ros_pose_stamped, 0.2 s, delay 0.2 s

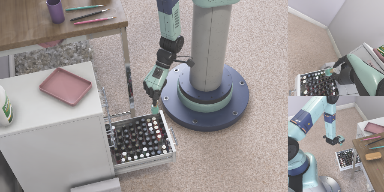R 365 -321 498, 7 -12 -99, 76 -63 13, 0, tips 15 43 123, 22 72 127, 5 36 72, -9 33 67, -19 32 66. Camera 1431 -485 1820, -63 7 -77, 16 99 -5
pose: {position: {x: 0.3648, y: -0.3208, z: 0.4985}, orientation: {x: 0.903, y: 0.424, z: 0.006, w: 0.069}}
gripper: {position: 0.0000}
thumb: {thumb_x: 0.0151, thumb_y: 0.0433, thumb_z: 0.1233}
index: {index_x: 0.0222, index_y: 0.0725, index_z: 0.1272}
middle: {middle_x: 0.0054, middle_y: 0.0359, middle_z: 0.0719}
ring: {ring_x: -0.0092, ring_y: 0.0332, ring_z: 0.0669}
little: {little_x: -0.0194, little_y: 0.0323, little_z: 0.0659}

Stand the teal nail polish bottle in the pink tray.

pose: {position: {x: 0.3617, y: -0.3569, z: 0.6053}, orientation: {x: 0.907, y: 0.392, z: 0.038, w: 0.149}}
thumb: {thumb_x: 0.0162, thumb_y: 0.0479, thumb_z: 0.1215}
index: {index_x: 0.0217, index_y: 0.0677, index_z: 0.1265}
middle: {middle_x: 0.0054, middle_y: 0.0350, middle_z: 0.0727}
ring: {ring_x: -0.0096, ring_y: 0.0327, ring_z: 0.0674}
little: {little_x: -0.0181, little_y: 0.0323, little_z: 0.0662}
